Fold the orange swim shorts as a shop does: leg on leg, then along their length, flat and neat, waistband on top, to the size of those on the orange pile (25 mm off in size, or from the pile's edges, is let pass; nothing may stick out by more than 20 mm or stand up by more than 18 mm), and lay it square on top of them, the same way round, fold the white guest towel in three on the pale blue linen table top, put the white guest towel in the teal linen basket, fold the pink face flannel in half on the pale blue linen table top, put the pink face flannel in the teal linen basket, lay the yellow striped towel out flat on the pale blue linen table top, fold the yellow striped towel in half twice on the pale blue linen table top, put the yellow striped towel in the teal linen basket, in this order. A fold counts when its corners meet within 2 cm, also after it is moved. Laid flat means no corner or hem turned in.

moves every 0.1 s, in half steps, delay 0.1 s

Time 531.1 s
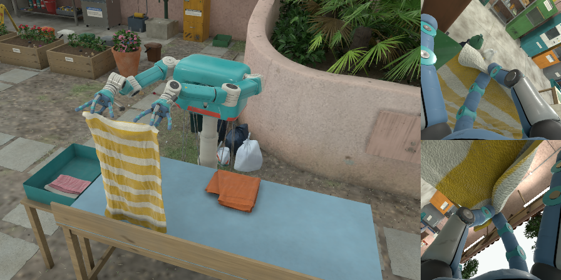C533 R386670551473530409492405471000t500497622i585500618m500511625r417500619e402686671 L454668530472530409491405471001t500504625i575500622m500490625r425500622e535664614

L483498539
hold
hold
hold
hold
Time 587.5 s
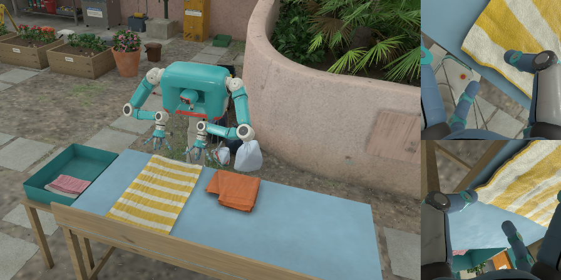C533 R429812694487588455474453416044t500471623i596500608m500529623r404500609e382774766 L498812671486588456475453415045t500529623i593500611m500471623r406500611e574753669

R512530506 L510532502
R508528504 L508528502
R508524504 L506522504
R506518504 L504518504
hold
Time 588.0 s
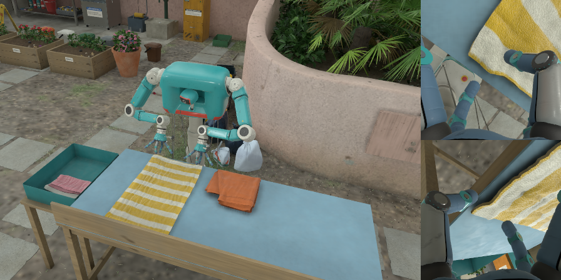C533 R430818695487588455474453416044t500471623i596500608m500529623r404500609e384775768 L500818670486589456475454415045t500529623i593500611m500471623r406500611e576755671

R504506504 L504506504
hold
hold
hold
hold
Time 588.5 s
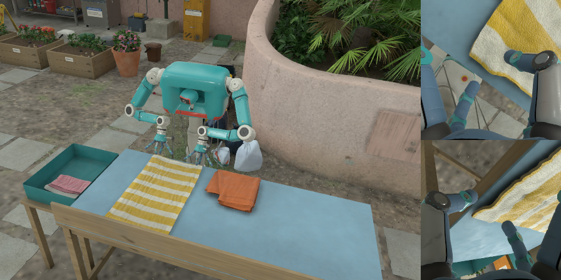C533 R430819694487588455474453416044t500471623i596500608m500529623r404500609e384775768 L500819671486589456475454415045t500529623i593500611m500471623r406500611e576755672

R506504504 L506504502
R510504504 L508504502
R512504504 L508504502
hold
hold
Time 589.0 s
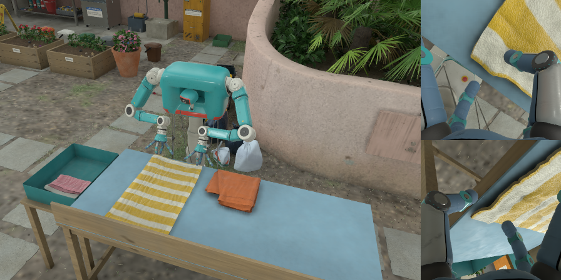C533 R431819694487588455474453416044t500471623i596500608m500529623r404500609e385776768 L501819670486589456475454415045t500529623i593500611m500471623r406500611e576755671

R502508504e481488469 L502510504
R502514504e481488471 L502516504
R500520504e485488474 L502520504
R500524504 L502522504
R500526504 L502524506
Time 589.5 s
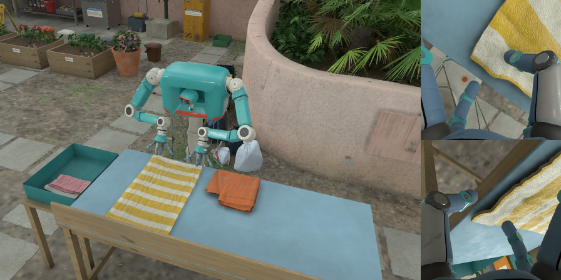C533 R431821694487588455474453416044t500471623i596500608m500529623r404500609e384775767 L500821670486589456475454415045t500529623i593500611m500471623r406500611e576756672

R500526502 L502524506
R502522502 L502520504
R502516504 L504516504
R504510508 L504512508i502500498
R506506512 L506510512i502500498
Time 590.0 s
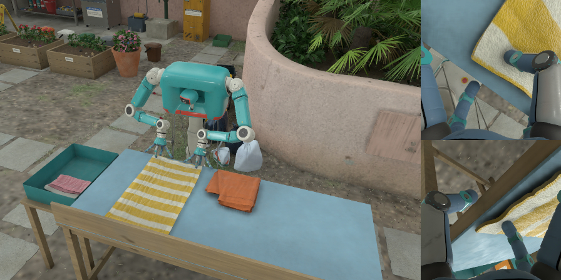C533 R430826694487588454474453416044t500471623i596500608m500529623r404500609e384775768 L500825670486588455475453415045t500529623i594500611m500471623r406500611e575758673

R508506514 L509510518500500500500t500500501
R509506516 L511510522i503500497
R509504518 L511510524t500497500
R509504518m500499500 L511510524i503500497
R509504518 L511508524t500494499i504500497
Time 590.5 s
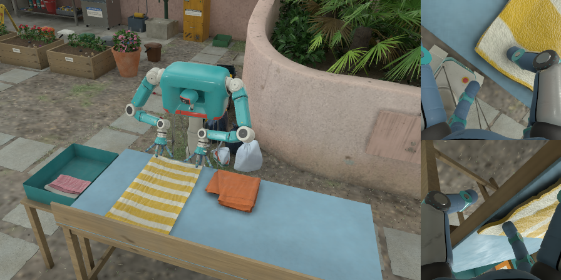C533 R431826697487588454474453416046t500471623i596500608m500530623r404500609e385776771 L500826673486588454475452416049t500533624i594500610m500471623r406500610e575759675

R509504518 L511508524
R507506516m500498500 L511510522t500493498i502500498
R506506512 L511510518t500492498
R506504508 Lt500492498
Lt500492498
